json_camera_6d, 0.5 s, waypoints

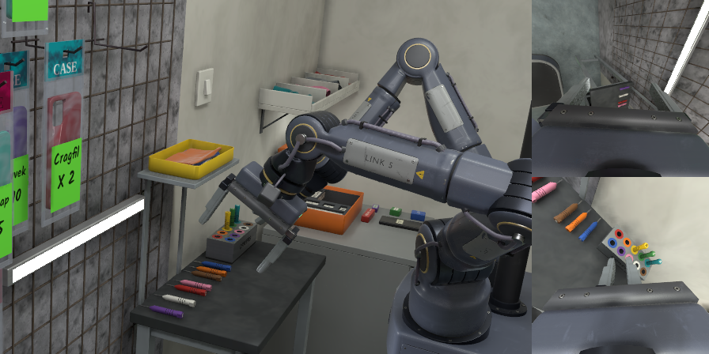R -15 94 1776, -73 55 41, -24 -77 60, 19. L -48 101 1151, -54 72 44, -77 -63 11, 110. Base. Camera 713, 10 -95 -28
{"right": {"position": [-0.015, 0.094, 1.776], "rotation": [-0.636, -0.340, -0.693, -0.240, -0.766, 0.596], "gripper": 0.019}, "left": {"position": [-0.048, 0.101, 1.151], "rotation": [-0.355, 0.275, -0.893, -0.766, -0.634, 0.109], "gripper": 0.110}, "base": [0.000, 0.000, 0.000]}

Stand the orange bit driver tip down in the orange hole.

{"right": {"position": [-0.020, 0.104, 1.748], "rotation": [-0.417, 0.115, -0.902, -0.538, -0.831, 0.142], "gripper": 0.019}, "left": {"position": [-0.049, 0.101, 1.151], "rotation": [-0.355, 0.274, -0.894, -0.765, -0.635, 0.109], "gripper": 0.110}, "base": [0.000, 0.000, 0.000]}
